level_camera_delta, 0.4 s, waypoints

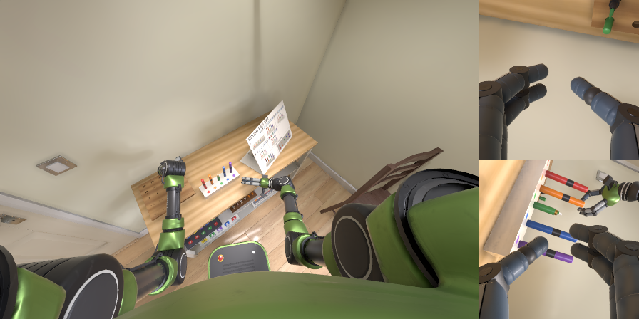R 28 849 400, -99 1 12, -6 -90 -43, 22, tips 0 -20 145, 12 19 147, -12 19 147. L -357 747 464, -10 66 74, -88 28 -37, 23, tips 0 21 145, 12 -20 147, -12 -20 146. Base. Camera 939, 0 84 54, 100 0 0

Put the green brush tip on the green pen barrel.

R500500500500500500499t500500500i500500500m500499500 L465566509426539504501t500501500i500499500m500499500 B500500500
